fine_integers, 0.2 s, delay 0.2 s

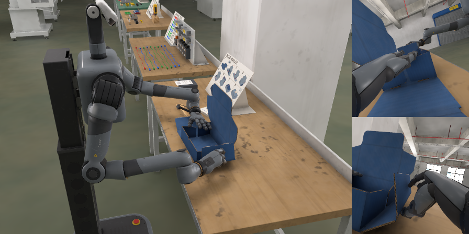R 502 -219 68, 53 56 -64, 78 -3 63, 41, tips 16 7 123, 27 86 124, 6 44 75, -13 40 67. L 496 106 17, -28 -55 -78, -20 83 -52, 47, tips 70 -88 86, 34 -146 92, 6 -157 97, -22 -149 88. Base. Camera 44 -1319 907, 21 86 -46, 97 -24 -1
50223,-21883,6790,17761,21507,13114,4120,1648,716,12339,2715,8603,12409,560,4368,7495,-1311,4035,6684,49582,10645,1674,1591,-26835,8094,4687,7023,-8807,8604,3377,-14621,9236,560,-15668,9700,-2249,-14899,8846,0,0,0

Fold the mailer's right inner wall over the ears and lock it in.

50322,-18652,8212,17873,21087,11998,4389,1689,401,12339,2717,8730,12525,560,4370,7488,-1320,4029,6657,49307,10789,627,1659,-26721,7935,5161,7415,-8301,8820,3366,-14639,9187,560,-15693,9722,-2246,-14538,9507,4,0,7
